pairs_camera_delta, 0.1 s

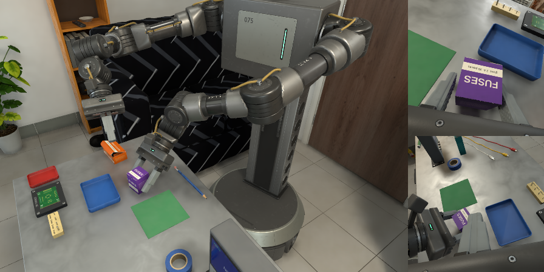R -263 4 792, 30 93 -20, -92 23 -32, 0. L -199 142 845, -51 86 -9, -74 -38 55, 60. Base. Camera 624, 0 -82 -58

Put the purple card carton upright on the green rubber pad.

R: position x=+0 y=+0 z=+0 rotation rx=+0.0 ry=-0.1 rz=-0.1 | L: grip=-3 | base forward=+0 left=+0 turn_left=+0.0
